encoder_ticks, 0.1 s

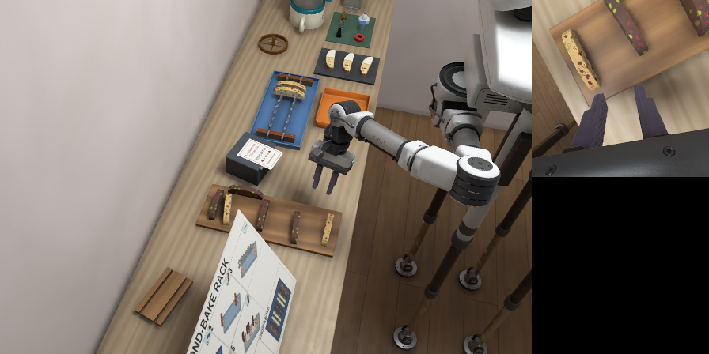R joints -95 107 87 138 95 88 -115, 556 206 962, 12 34 -93, 94 -33 0, 32. Torso joints 641. Base. Camera 573 1128 2107, 10 -63 -77, -98 -18 2
967,3268,3038,3622,3133,3049,736,32,641,0,0,2048

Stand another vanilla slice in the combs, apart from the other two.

892,3258,3067,3583,3154,3045,733,32,641,0,0,2048
